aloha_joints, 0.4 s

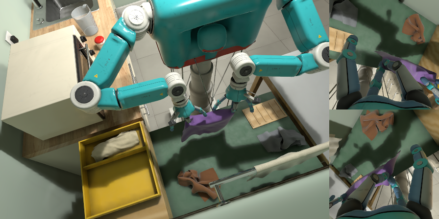R joints 62 59 -76 138 55 -78 -91, 343 -183 1010, 27 11 -95, -96 -6 -28, 0, tips 0 7 120, 75 0 121, 0 20 120, -75 0 121. L joints 60 21 -68 119 48 -99 -104, 345 11 1007, 29 -12 -95, 88 -36 31, 0, tips 0 4 124, 75 0 122, 0 -4 127, -75 0 122. Torso joints 574. Base. Camera 670 -264 1773, -48 0 -88, 25 96 -14
[1.045, 0.372, -1.189, 2.069, 0.831, -1.728, -1.811, 0.00, 0.000, 0.004, 0.124, 0.075, 0.000, 0.122, 0.000, -0.004, 0.127, -0.075, 0.000, 0.122, 1.080, 1.038, -1.320, 2.407, 0.964, -1.369, -1.581, 0.00, 0.000, 0.007, 0.120, 0.075, 0.000, 0.121, 0.000, 0.020, 0.120, -0.075, 0.000, 0.121, 0.574, 0.000, 0.000, 0.000]

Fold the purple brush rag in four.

[1.052, 0.370, -1.171, 2.041, 0.862, -1.730, -1.819, 0.00, 0.000, -0.016, 0.109, 0.075, 0.000, 0.122, 0.000, 0.031, 0.103, -0.075, 0.000, 0.122, 1.069, 1.013, -1.276, 2.372, 1.011, -1.413, -1.396, 0.00, 0.000, 0.020, 0.109, 0.076, 0.000, 0.122, 0.000, 0.000, 0.110, -0.076, 0.000, 0.122, 0.574, 0.000, 0.000, 0.000]
